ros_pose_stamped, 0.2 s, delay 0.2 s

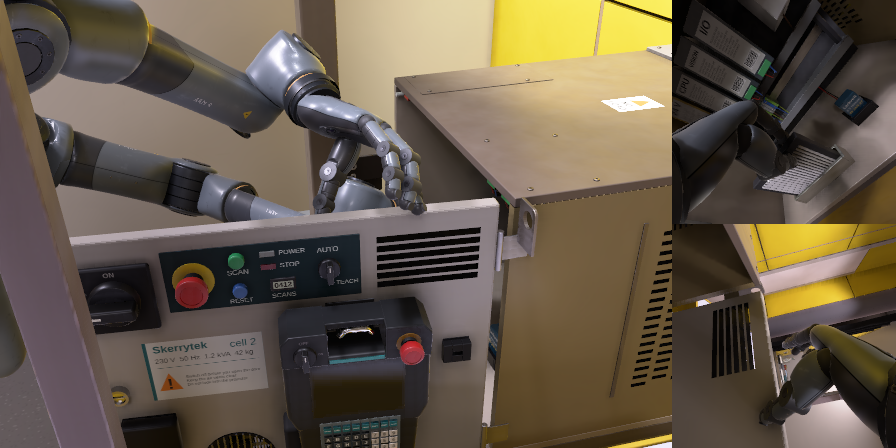R 537 -230 1127, -21 -69 -69, 70 -60 39, 96, tips 18 -9 122, 29 106 123, 6 107 125, -18 107 121. L 738 54 847, 30 28 -91, -95 9 -28, 8, tips 17 -29 124, 24 -54 125, 6 -54 124, -13 -55 121. Camera 395 -837 1456, 16 86 -48, 98 -21 -5
right_pose: {position: {x: 0.5366, y: -0.2300, z: 1.1271}, orientation: {x: 0.862, y: 0.319, z: -0.238, w: 0.315}}
right_gripper: {position: 0.0960}
right_thumb: {thumb_x: 0.0177, thumb_y: -0.0093, thumb_z: 0.1223}
right_index: {index_x: 0.0291, index_y: 0.1060, index_z: 0.1235}
right_middle: {middle_x: 0.0056, middle_y: 0.1070, middle_z: 0.1246}
right_ring: {ring_x: -0.0180, ring_y: 0.1068, ring_z: 0.1211}
left_pose: {position: {x: 0.7382, y: 0.0539, z: 0.8472}, orientation: {x: -0.675, y: 0.708, z: -0.003, w: 0.208}}
left_gripper: {position: 0.0083}
left_thumb: {thumb_x: 0.0173, thumb_y: -0.0289, thumb_z: 0.1236}
left_index: {index_x: 0.0240, index_y: -0.0535, index_z: 0.1250}
left_middle: {middle_x: 0.0056, middle_y: -0.0539, middle_z: 0.1244}
left_ring: {ring_x: -0.0132, ring_y: -0.0547, ring_z: 0.1212}

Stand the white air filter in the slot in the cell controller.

right_pose: {position: {x: 0.5365, y: -0.2308, z: 1.1268}, orientation: {x: 0.861, y: 0.320, z: -0.238, w: 0.316}}
right_thumb: {thumb_x: 0.0170, thumb_y: -0.0080, thumb_z: 0.1223}
right_index: {index_x: 0.0291, index_y: 0.1059, index_z: 0.1235}
left_pose: {position: {x: 0.7449, y: 0.0531, z: 0.8311}, orientation: {x: -0.672, y: 0.717, z: 0.018, w: 0.184}}
left_gripper: {position: 0.0000}
left_thumb: {thumb_x: 0.0227, thumb_y: -0.0609, thumb_z: 0.1106}
left_index: {index_x: 0.0221, index_y: -0.0316, index_z: 0.1140}
left_middle: {middle_x: 0.0056, middle_y: -0.0469, middle_z: 0.1211}
left_ring: {ring_x: -0.0133, ring_y: -0.0528, ring_z: 0.1205}
